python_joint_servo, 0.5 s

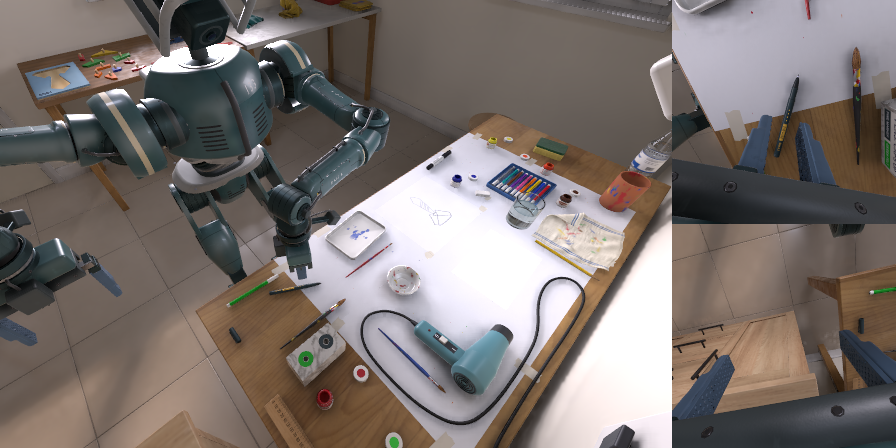R joints -1 109 12 109 112 -94 21, 356 -429 227, 0 0 -100, 0 100 0, 110. L joints 85 2 -88 81 85 -92 -40, 442 -66 76, 0 0 -100, 88 -48 0, 26. Torso joints 267. Base. Camera 788 -262 674, -50 44 -75, 66 75 0
right.servo_j([-0.010, 1.902, 0.207, 1.894, 1.947, -1.643, 0.372])
right.gripper.move(0.110)
left.servo_j([1.492, 0.043, -1.527, 1.408, 1.485, -1.601, -0.706])
left.gripper.move(0.026)
torso.move(0.267)
base.move(0.000, 0.000, 0.000)

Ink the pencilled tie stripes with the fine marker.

right.servo_j([-0.011, 1.899, 0.205, 1.896, 1.944, -1.640, 0.373])
left.servo_j([1.411, 0.034, -1.598, 1.365, 1.421, -1.502, -0.750])
torso.move(0.268)
